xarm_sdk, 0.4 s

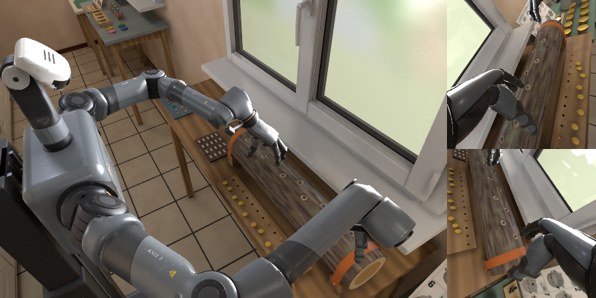R 623 -419 1077, -7 -7 -99, 71 69 -10, 80, tips 17 1 124, 28 98 125, 6 98 124, -13 40 67. L 579 -37 1076, -7 6 -100, -77 64 9, 86, tips 17 5 123, 28 -96 126, 6 -100 125, -13 -41 67. Base. Camera 197 -682 1802, 26 69 -67, 90 -43 -10
right.set_servo_cartesian([623.5, -418.9, 1076.6, -174.2, -0.1, 134.2])
right.set_gripper_position(711)
right.move_thumb(17.1, 1.2, 123.8)
right.move_index(28.2, 97.6, 124.8)
right.move_middle(5.6, 98.3, 124.4)
right.move_ring(-13.1, 40.1, 66.6)
left.set_servo_cartesian([579.3, -36.8, 1076.2, 174.7, 0.2, -129.6])
left.set_gripper_position(764)
left.move_thumb(17.1, 5.1, 123.4)
left.move_index(28.0, -95.7, 126.2)
left.move_middle(5.6, -99.5, 124.8)
left.move_ring(-13.1, -40.6, 67.1)
base.move(0.0, 0.0, 0.0)

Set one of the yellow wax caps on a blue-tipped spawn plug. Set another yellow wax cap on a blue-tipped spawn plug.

right.set_servo_cartesian([581.0, -399.6, 1077.8, -175.6, 0.1, 130.0])
right.set_gripper_position(391)
right.move_thumb(17.1, 22.6, 123.8)
right.move_index(26.6, 80.1, 124.8)
right.move_middle(5.6, 79.7, 124.4)
right.move_ring(-13.0, 40.1, 66.7)
left.set_servo_cartesian([543.1, -42.5, 1079.9, 175.8, 0.0, -132.7])
left.set_gripper_position(558)
left.move_thumb(16.9, -3.7, 123.3)
left.move_index(26.6, -80.1, 124.9)
left.move_middle(5.6, -81.3, 124.5)
left.move_ring(-13.0, -40.7, 67.1)
